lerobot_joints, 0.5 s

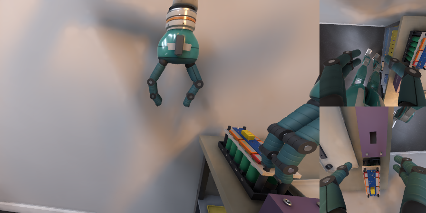R joints 111 50 -97 113 99 -68 -35, 397 -77 137, 1 0 -100, -46 89 0, 97, tips 0 -58 145, 12 57 147, -12 57 147. L joints 110 63 -93 111 -76 79 5, 426 166 189, -1 6 -100, 46 -89 -6, 55, tips 0 36 146, 12 -35 146, -12 -35 146. Torso joints 473. Base. Head 33 20. Camera 186 51 266, 79 51 -34, 54 -84 0
{"right_j1.pos": 110.8, "right_j2.pos": 49.9, "right_j3.pos": -97.4, "right_j4.pos": 113.0, "right_j5.pos": 99.4, "right_j6.pos": -68.4, "right_j7.pos": -35.1, "right_grip.pos": 77, "right_thumb_x.pos": 0.0, "right_thumb_y.pos": -57.9, "right_thumb_z.pos": 145.3, "right_index_x.pos": 11.5, "right_index_y.pos": 56.6, "right_index_z.pos": 146.6, "right_middle_x.pos": -11.5, "right_middle_y.pos": 56.6, "right_middle_z.pos": 146.9, "left_j1.pos": 110.4, "left_j2.pos": 63.0, "left_j3.pos": -92.8, "left_j4.pos": 111.2, "left_j5.pos": -76.3, "left_j6.pos": 79.2, "left_j7.pos": 5.4, "left_grip.pos": 43, "left_thumb_x.pos": 0.0, "left_thumb_y.pos": 36.4, "left_thumb_z.pos": 145.7, "left_index_x.pos": 11.5, "left_index_y.pos": -35.3, "left_index_z.pos": 146.4, "left_middle_x.pos": -11.5, "left_middle_y.pos": -35.4, "left_middle_z.pos": 146.4, "t1.pos": 473.0, "forward.pos": 0.0, "left.pos": 0.0, "turn_left.pos": 0.0, "pan.pos": 33.0, "tilt.pos": 19.9}

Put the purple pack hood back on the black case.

{"right_j1.pos": 109.1, "right_j2.pos": 56.7, "right_j3.pos": -100.1, "right_j4.pos": 132.3, "right_j5.pos": 90.6, "right_j6.pos": -65.6, "right_j7.pos": -21.7, "right_grip.pos": 78, "right_thumb_x.pos": 0.0, "right_thumb_y.pos": -58.2, "right_thumb_z.pos": 145.3, "right_index_x.pos": 11.5, "right_index_y.pos": 56.7, "right_index_z.pos": 146.5, "right_middle_x.pos": -11.5, "right_middle_y.pos": 57.2, "right_middle_z.pos": 146.8, "left_j1.pos": 110.0, "left_j2.pos": 62.8, "left_j3.pos": -93.0, "left_j4.pos": 110.8, "left_j5.pos": -76.4, "left_j6.pos": 79.0, "left_j7.pos": 5.2, "left_grip.pos": 44, "left_thumb_x.pos": 0.0, "left_thumb_y.pos": 36.6, "left_thumb_z.pos": 145.7, "left_index_x.pos": 11.5, "left_index_y.pos": -35.6, "left_index_z.pos": 146.3, "left_middle_x.pos": -11.5, "left_middle_y.pos": -36.0, "left_middle_z.pos": 146.4, "t1.pos": 474.3, "forward.pos": 0.0, "left.pos": 0.1, "turn_left.pos": 0.0, "pan.pos": 32.9, "tilt.pos": 19.9}
